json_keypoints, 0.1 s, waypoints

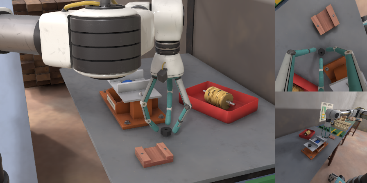R 526 -159 831, 0 0 -100, -58 82 0, 41, tips 0 -27 199, 24 13 199, -23 14 200. Camera 270 -1012 1297, 19 90 -38, 98 -21 -2
{"arm": {"points": [526.4, -159.3, 950.8, 544.2, -184.0, 830.7, 508.6, -133.9, 830.9], "thumb": [0.0, -27.4, 199.1], "index": [23.5, 13.2, 199.3], "middle": [-23.3, 13.6, 199.6]}}

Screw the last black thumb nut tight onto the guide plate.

{"arm": {"points": [526.2, -159.6, 937.1, 544.0, -184.4, 817.1, 508.7, -133.9, 817.2], "thumb": [0.0, -27.5, 199.1], "index": [23.7, 13.2, 199.2], "middle": [-23.2, 14.1, 199.5]}}
